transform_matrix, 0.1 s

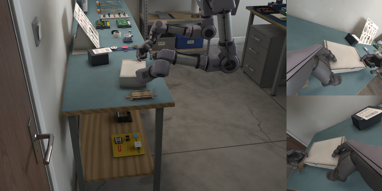R 348 -101 76, -19 85 -50, 96 7 -26, 32, tips 15 14 124, 23 79 125, 5 44 74, -11 40 66, -27 38 59. L 344 96 76, -16 -85 -50, -96 3 26, 31, tips 15 -14 124, 23 -77 125, 5 -44 74, -11 -40 66, -27 -38 59. Base. Camera 348 1519 771, 1 -86 -51, -100 -1 0
right matrix: 0.189 0.963 -0.193 0.348 0.529 0.066 0.846 -0.101 0.827 -0.262 -0.497 0.076; gripper: 0.032; thumb: 0.015 0.014 0.124; index: 0.023 0.079 0.125; middle: 0.005 0.044 0.074; ring: -0.011 0.040 0.066; little: -0.027 0.038 0.059
left matrix: 0.210 -0.964 -0.161 0.344 -0.521 0.029 -0.853 0.096 0.827 0.263 -0.497 0.076; gripper: 0.031; thumb: 0.015 -0.014 0.124; index: 0.023 -0.077 0.125; middle: 0.005 -0.044 0.074; ring: -0.011 -0.040 0.066; little: -0.027 -0.038 0.059
base: 0.000 0.000 0.000

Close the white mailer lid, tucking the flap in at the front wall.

right matrix: 0.189 0.963 -0.195 0.347 0.531 0.067 0.845 -0.101 0.826 -0.263 -0.498 0.086; thumb: 0.015 0.013 0.124; index: 0.023 0.078 0.126; middle: 0.005 0.044 0.073
left matrix: 0.209 -0.964 -0.161 0.343 -0.522 0.029 -0.852 0.096 0.827 0.263 -0.498 0.087; gripper: 0.032; index: 0.023 -0.078 0.126; ring: -0.011 -0.040 0.067
